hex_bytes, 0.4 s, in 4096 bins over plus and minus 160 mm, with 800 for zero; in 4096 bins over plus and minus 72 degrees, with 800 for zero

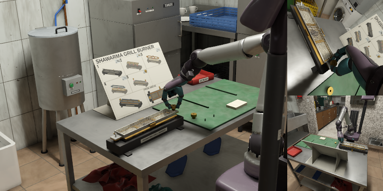R 99 660 1577, 2 100 1, -97 2 22, 18, tips 15 29 124, 23 62 125, 6 62 125, -10 43 56, -22 41 51. Base. Camera 751, -2 36 93, 100 5 0

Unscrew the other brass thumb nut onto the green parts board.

7F07F47FE7F8801305F7D8008008008008008008008008008008008007FA80D801800800800
